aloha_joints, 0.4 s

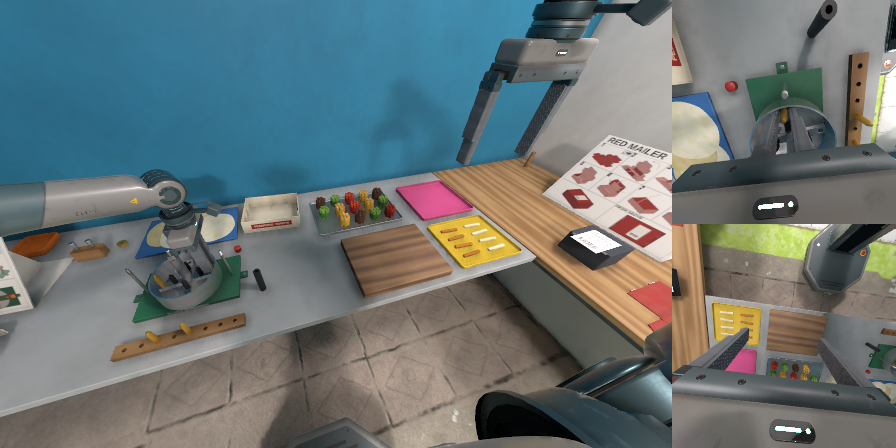R joints -6 129 23 108 -49 90 -152, 442 -427 419, 0 0 -100, 0 100 0, 128. L joints 99 37 -112 96 -84 73 -33, 634 221 75, 0 0 -100, -100 -1 0, 21. Torso joints 704. Base. Camera 135 -24 599, 72 -21 -67, -28 -96 0
[1.736, 0.648, -1.952, 1.684, -1.472, 1.279, -0.568, 0.16, -0.103, 2.253, 0.398, 1.885, -0.850, 1.569, -2.650, 1.00, 0.704, 0.000, 0.000, 0.000]

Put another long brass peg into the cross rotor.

[1.750, 0.651, -1.945, 1.688, -1.460, 1.294, -0.569, 0.15, -0.103, 2.253, 0.398, 1.885, -0.850, 1.569, -2.650, 1.00, 0.704, 0.000, 0.000, 0.000]
